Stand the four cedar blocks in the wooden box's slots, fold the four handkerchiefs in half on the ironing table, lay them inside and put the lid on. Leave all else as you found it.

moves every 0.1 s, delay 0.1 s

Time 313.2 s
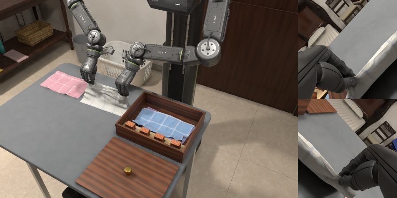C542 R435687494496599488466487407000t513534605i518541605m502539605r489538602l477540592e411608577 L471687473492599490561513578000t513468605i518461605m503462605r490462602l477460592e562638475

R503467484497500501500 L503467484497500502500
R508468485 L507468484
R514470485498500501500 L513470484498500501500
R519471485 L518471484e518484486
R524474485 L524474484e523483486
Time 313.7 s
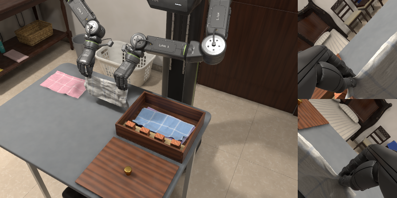C542 R437673486494599485465484408000t513534605i518541605m502539605r489538602l477540592e410604573 L473673466490599486561517577000t513468605i518461605m503462605r490462602l477460592e567632470

R527475484499500500500 L528476484
R530479485e506494473 L530479485
R532482486e507496472 L532482486
R534486486e510497468 L533485486
R535489486 L535489486
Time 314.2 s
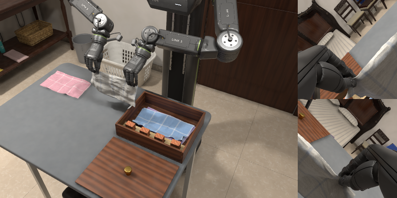C542 R450663479494599484465483408000t513534605i518541605m502539605r489538602l477540592e413601561 L485663459490598486561518577000t513468605i518461605m503462605r490462602l477460592e581625466

R536493486 L537493487500500500500
R538496487 L538497487
R538498488 L538498487
R538499488e521505466 L538499487
R538499487e522502466 L539499488
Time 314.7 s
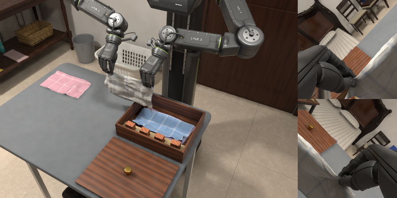C542 R466661472494599484465483408000t513534605i518541605m502539605r489538602l477540592e420604547 L502661452489598486561518577000t513468605i518461605m503462605r490462602l477460592e599621467

R539499487e524494464 L539500488
R538499488e526484463 L538500488
R537499488500499500500e529478463 L537500488
R535499489e529479467 L535499489
R533500491e531483470 L533500491
